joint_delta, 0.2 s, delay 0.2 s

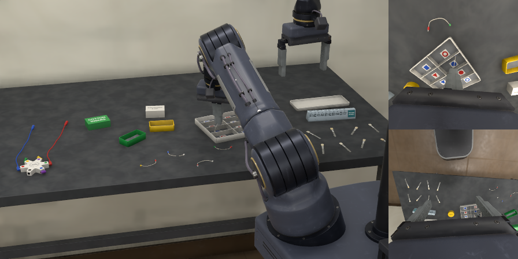R joints -26 27 8 83 -21 81 39, 443 -46 266, 0 0 -100, 0 100 0, 110. L joints -7 65 3 51 -20 60 -22, 674 95 45, 13 -11 -98, 62 78 0, 0. Torso joints 530. Camera -953 762 856, 85 -31 -43, -35 -94 -1

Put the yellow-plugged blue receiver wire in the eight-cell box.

L493499497522498482513500
